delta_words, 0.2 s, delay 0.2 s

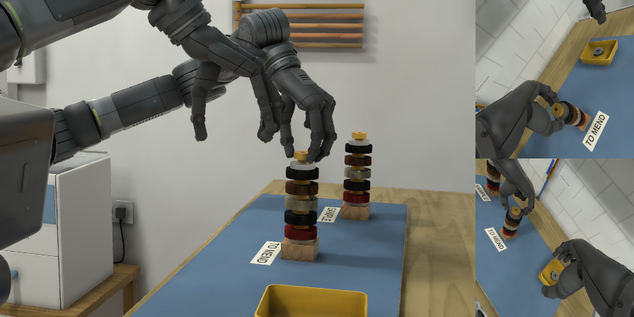R -5 113 827, 0 100 0, 99 0 14, 67, tips 15 5 124, 21 87 125, 4 88 125, -12 88 122, -27 90 109. L 108 174 1027, 0 100 1, -71 -1 70, 34, tips 14 -22 124, 24 -70 125, 7 -71 126, -10 -42 58, -22 -40 52. Camera 1233, 0 18 98, 100 -1 0

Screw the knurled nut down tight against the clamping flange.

R right 0 close 1t500500500i500501500m500500500r500500500l500500500 L right 1 up 1 near 2 ccw 52 open 2t501500500i500498500m500499499r500501507l501502506
